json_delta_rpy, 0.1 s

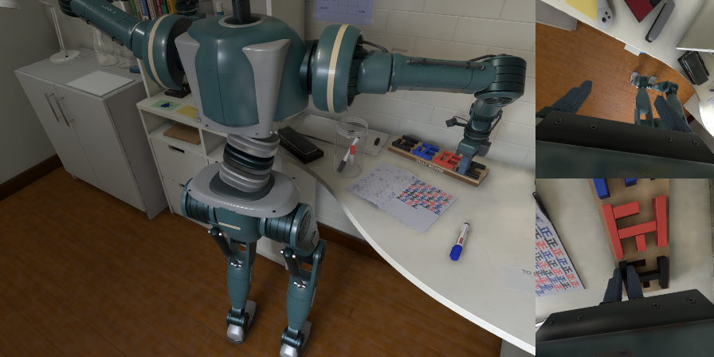R 365 -569 38, 0 -1 -100, 92 -40 1, 10. L 313 337 354, 0 0 -100, 0 -100 0, 110. Base. Camera -684 -364 756, 71 33 -63, 38 -92 -5

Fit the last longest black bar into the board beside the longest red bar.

{"right": {"grip": 0.23}}
